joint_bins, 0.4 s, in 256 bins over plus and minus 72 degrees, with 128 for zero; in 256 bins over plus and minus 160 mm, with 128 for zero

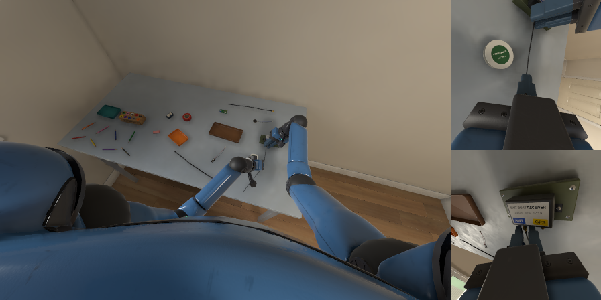R joints 3 31 63 25 -97 5, 609 -148 837, -4 42 -90, -10 -90 -42, 15. L joints -36 1 100 13 -57 36, 469 -119 843, 44 -55 -71, -10 -82 57, 0. Torso joints 680. Base. Camera 97 10 1590, 50 9 -86, 17 -98 0

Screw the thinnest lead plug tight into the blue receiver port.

101 141 108 63 122 151 39 128 128 128 127 128 129 1 128 128 128 128
